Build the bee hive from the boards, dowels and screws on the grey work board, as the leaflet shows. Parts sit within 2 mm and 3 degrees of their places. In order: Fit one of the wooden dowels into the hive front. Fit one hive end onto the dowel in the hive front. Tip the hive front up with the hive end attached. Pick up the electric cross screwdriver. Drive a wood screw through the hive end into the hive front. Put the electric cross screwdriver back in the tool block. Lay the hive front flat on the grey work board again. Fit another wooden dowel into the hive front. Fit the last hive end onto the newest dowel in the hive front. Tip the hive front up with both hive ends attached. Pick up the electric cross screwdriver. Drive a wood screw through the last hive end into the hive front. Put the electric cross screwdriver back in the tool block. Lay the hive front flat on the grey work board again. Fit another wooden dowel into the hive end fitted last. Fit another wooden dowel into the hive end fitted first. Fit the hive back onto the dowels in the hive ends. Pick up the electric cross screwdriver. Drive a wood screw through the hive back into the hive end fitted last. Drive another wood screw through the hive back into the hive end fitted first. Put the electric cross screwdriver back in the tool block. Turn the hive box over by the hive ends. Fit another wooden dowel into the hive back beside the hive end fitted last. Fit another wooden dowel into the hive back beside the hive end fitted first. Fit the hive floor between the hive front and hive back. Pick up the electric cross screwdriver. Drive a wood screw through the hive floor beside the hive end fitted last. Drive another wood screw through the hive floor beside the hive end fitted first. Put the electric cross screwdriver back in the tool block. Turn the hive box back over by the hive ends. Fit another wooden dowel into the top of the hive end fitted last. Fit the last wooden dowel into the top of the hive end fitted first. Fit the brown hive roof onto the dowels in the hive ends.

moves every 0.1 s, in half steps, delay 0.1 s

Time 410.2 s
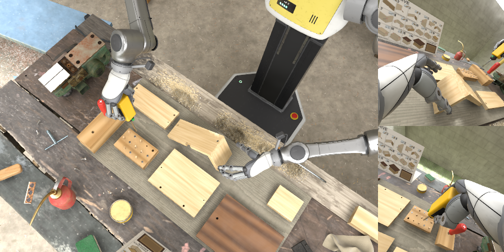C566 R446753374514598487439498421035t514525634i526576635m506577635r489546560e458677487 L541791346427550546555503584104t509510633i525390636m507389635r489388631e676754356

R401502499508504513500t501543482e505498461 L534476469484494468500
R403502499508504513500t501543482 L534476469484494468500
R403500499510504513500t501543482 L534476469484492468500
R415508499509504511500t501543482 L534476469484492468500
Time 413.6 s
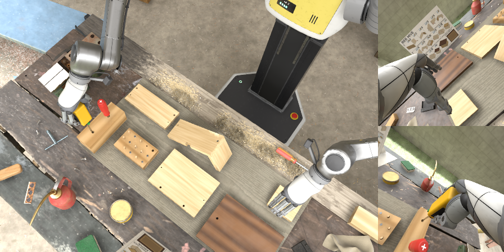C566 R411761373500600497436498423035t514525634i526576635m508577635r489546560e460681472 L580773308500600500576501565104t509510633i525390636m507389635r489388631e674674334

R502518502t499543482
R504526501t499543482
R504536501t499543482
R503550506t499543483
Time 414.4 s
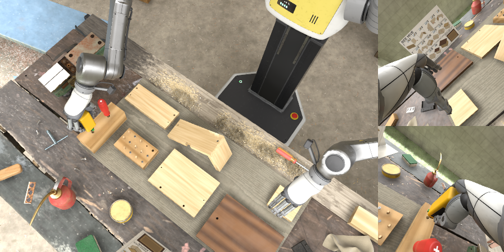C566 R411776372501600498436499423035t514525633i526576635m508577635r489546560e460690469 L580773307500600500576500565104t509510633i525390636m507389635r489388631e674674334

R507498505t505543482
Rt505543482
Rt505543482
Rt505543482
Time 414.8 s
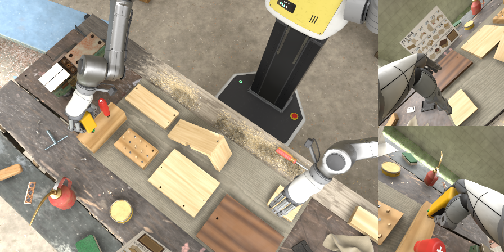C566 R411778373500600497436498423035t514525633i526576635m508577635r489546560e460691469 L581772308499600500576501565104t509510633i525390636m507389635r489388631e675674334

Rt505543482
Rt505543482
Rt505543482
Rt505543482
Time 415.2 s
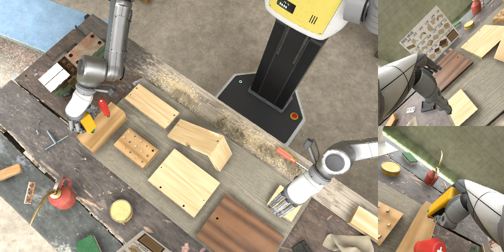C566 R411778373500600498436498423035t514525633i526576635m508577635r489546560e460691469 L580773308500600500576500565104t509510633i525390636m507389635r489388631e674674334

Rt505543482
Rt505543482
Rt505543482
Rt505542484i497477493m498479492
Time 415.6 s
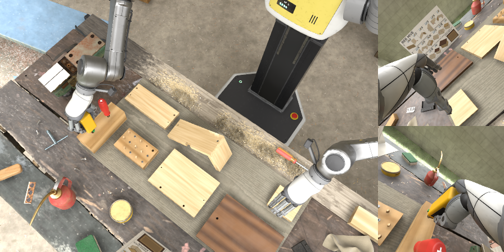C566 R411778373500600497436498423035t514525633i526576635m508577635r489546560e460691469 L580773308500600500576500565104t509510633i525390636m507389635r489388631e674674334

Rt502521495i498489498m499490497
Rt500499500i500499500m501500500
Ri500501500m501500500
Rm500501500
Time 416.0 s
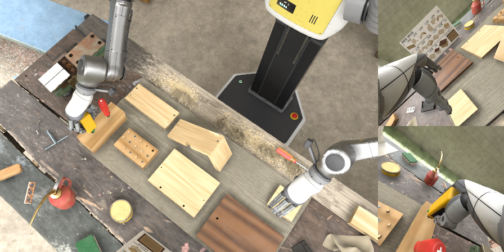C566 R411778373500600497436498423037t514523634i526577636m507577635r489546560e460691469 L580773308500600500576501565104t509510633i525390636m507389635r489388631e674674334

Rt500501500i500501500
Rt500500499i500501500m500501500
Rt499496499i500505499m500505499r500499501
Rt499492500i500508500m500509500r500498505
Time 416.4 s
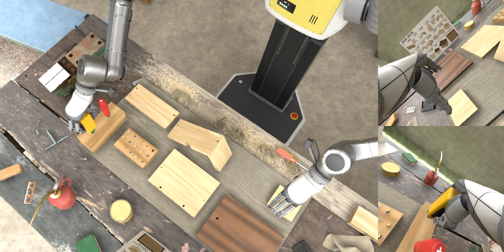C566 R411778373500600497436498423041t514522633i526579636m508579635r489546560e460691469 L580773308500600500576501565104t509510633i525390636m507389635r489388631e674674334

Rt498490501i499510500m499511500r500498508
R502500502t498491500i499510500m499511500r500498508
Rt499495500i499506500m500506500r500499506
Ri500503500m500502500
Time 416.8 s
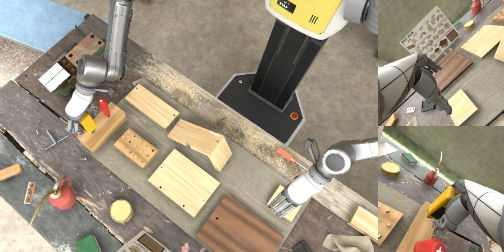C566 R411778373500600497436498423061t512512634i526589636m507590635r489544567e460691469 L580773308500600500576501565104t509510633i525390636m507389635r489388631e674674334

Rm500499500r500500502
hold
R503484504
R503462504
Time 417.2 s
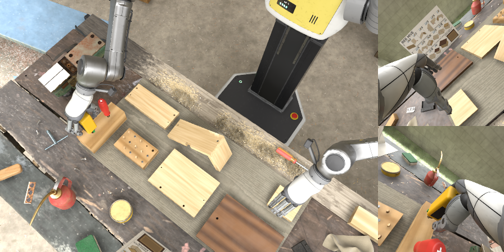C566 R411777373500600498436498423066t512510634i526592636m507592635r489543571e460691469 L580773308500600500576501565104t509510633i525390636m507389635r489388631e674674334

R503436504
R503414504
R504400501e502444502
R504398503e504442499
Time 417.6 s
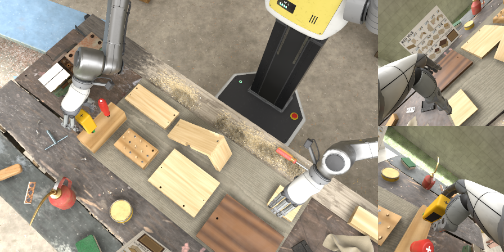C566 R411762373500600497436498423066t512510634i526592636m507592635r489543571e460680472 L580773308500600500576501565104t509510633i525390636m507389635r489388631e674674334

R533430502499498496500
R573480501495498491500
R595516500492498489500
R603532501492498487500
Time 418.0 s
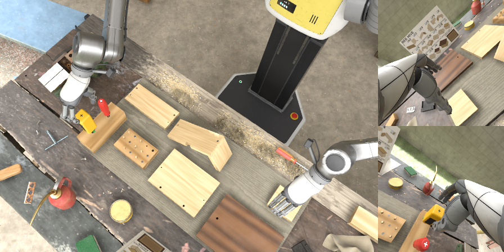C566 R421752372504600495437498423066t512510634i526592636m507592635r489543571e459675478 L580773308499600500576501565104t509510633i525390636m507389635r489388631e674674334

R605534500492498487500
R605534500492496487500e495526509
R605534500492496487500e497524504
R605534500492498487500
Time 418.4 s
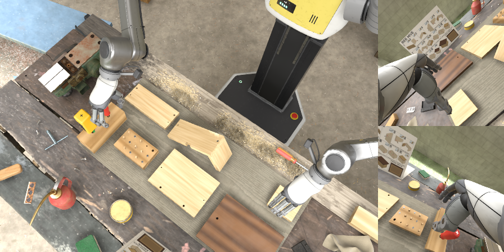C566 R441758372511599490438499422066t512510634i526592636m507592635r489543571e458678482 L580773308500600500576500565104t509510633i525390636m507389635r489388631e674674334

R605534500492498487500
R605534498490496487500
R603534499490496487500
R603532501492498487500
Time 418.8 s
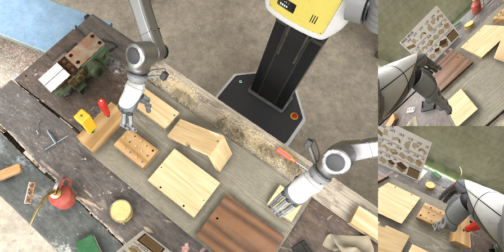C566 R466766371521596483439499421066t512510634i526592636m507592635r489543571e457690484 L580773308499600500576501565104t509510633i525390636m507389635r489388631e674674334

R605532500492498487500e503550490
R605532500490496487500
R603532499492496487500
R601532499492498489500
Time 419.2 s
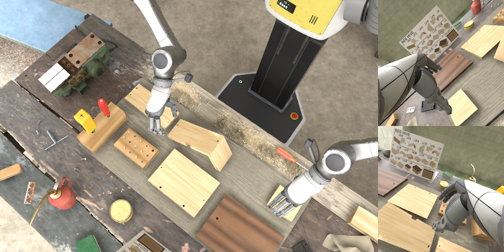C566 R486772370528593478441499420066t512510634i526592636m507592635r489543571e458699482 L580773308499600500576501565104t509510633i525390636m507389635r489388631e674674334

R595540498492498489500
R586548493493498491500e521572473
R561546492495498495500
R531534494
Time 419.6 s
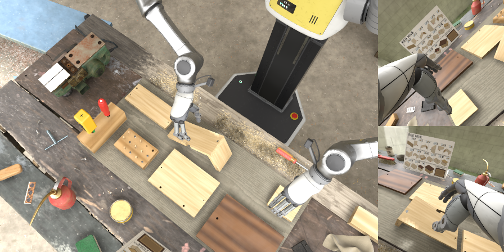C566 R509782368536590474442500419066t512510634i526592636m507592635r489543571e462717476 L580773308499600500576501565104t509510633i525390636m507389635r489388631e674674334

R512518496
R502506500
hold
hold
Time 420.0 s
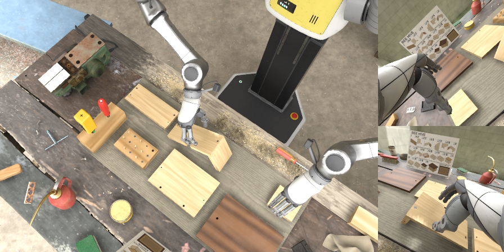C566 R511786367537589474442500418066t512510634i526592636m507592635r489543571e463720475 L580773308499600500576501565104t509510633i525390636m507389635r489388631e674674334

hold
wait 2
R498500502
R496500503
hold
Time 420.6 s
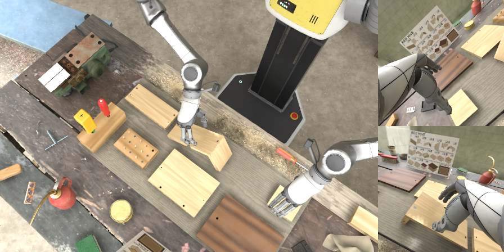C566 R511786367537589474442500418066t512510634i526592636m507592635r489543571e463720476 L580773308499600500576501565104t509510633i525390636m507389635r489388631e674674334

R500498502
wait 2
Rt500498501i500503501m500501501r500500501
Rt499492501i500510501m500506501r500498514
Rt498485500i499516500m500514500r498511542
Rt497484499i499515499m500518500r498542557
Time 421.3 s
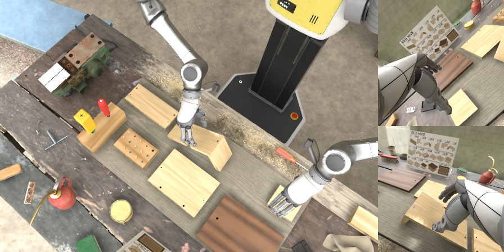C566 R511786367537589474442500418076t511505635i526599637m507595636r490541579e463720476 L580773308499600500576501565104t509510633i525390636m507389635r489388631e674674334

Rt498488498i499510498m500515499r497568544
Rt499494499r500559518
Rr502527501
Rr502511498
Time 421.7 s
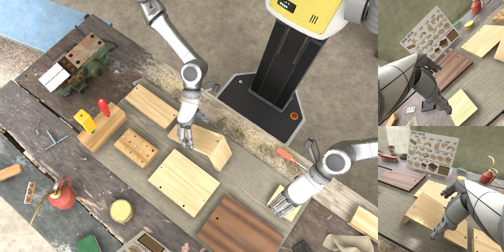C566 R511786367537589474442500418104t509490633i525611635m507612635r487602633e463720476 L580773308499600500576501565104t509510633i525390636m507389635r489388631e674674334

R500500502t500502501i500499501m500498500r501503499
R508514497
R515530492
R515536492
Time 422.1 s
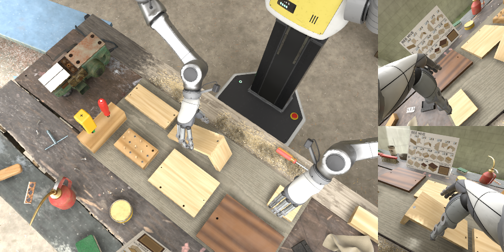C566 R512789366537589474442500418104t509491633i525611635m507611635r489612631e464723474 L580773308499600500576501565104t509510633i525390636m507389635r489388631e674674334

R513530492498502500500
R510520497
R506512499
hold
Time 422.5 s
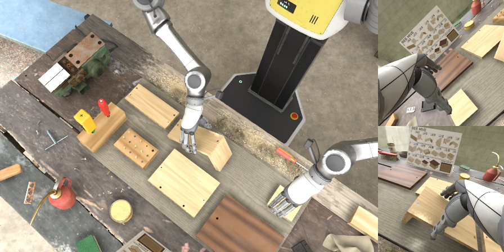C566 R514794365536589473441500419103t509492634i525611635m507611635r489612631e467728473 L580773308499600500576501565104t509510633i525390636m507389635r489388631e674674334

hold
hold
Le500510498
Le508528499
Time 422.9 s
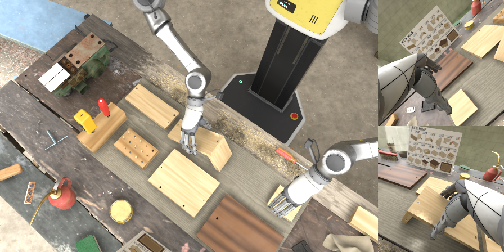C566 R515795364536589473441499419103t509492634i525611635m507611635r489612631e467729473 L580773308499600500576501565104t509510633i525390636m507389635r489388631e675674334

Le516540500
R502498502 Le520546501
Le523552503
Le519552504
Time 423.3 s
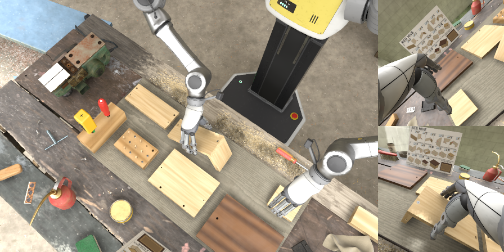C566 R515795364536589473441499419103t509492634i525611635m507611635r489612631e467729473 L580773308500600500576500565104t509510633i525390636m507389635r489388631e680683335

Le519552504
Le515558504
Le513560506
Le513560508
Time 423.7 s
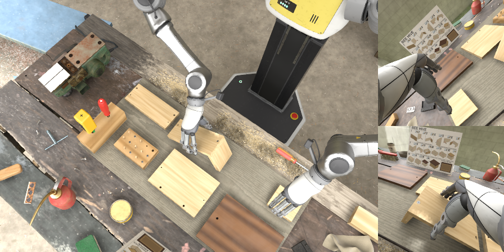C566 R515795364536589473441499419103t509492634i525611635m507611635r489612631e467729473 L580773308500600500576500565104t509510633i525390636m507389635r489388631e685695336

Le507554507
hold
hold
hold
